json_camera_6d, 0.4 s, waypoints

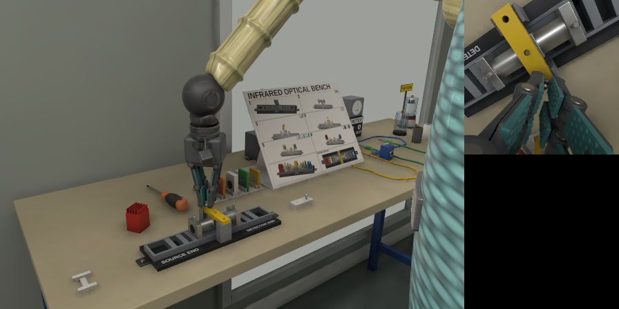R -55 94 835, 1 93 38, -98 -7 20, 8. Camera 433, 0 -95 -32
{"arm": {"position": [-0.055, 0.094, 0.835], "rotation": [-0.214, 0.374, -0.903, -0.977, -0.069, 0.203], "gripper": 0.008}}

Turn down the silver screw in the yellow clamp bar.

{"arm": {"position": [-0.044, 0.097, 0.827], "rotation": [-0.878, 0.214, -0.429, -0.475, -0.282, 0.833], "gripper": 0.006}}
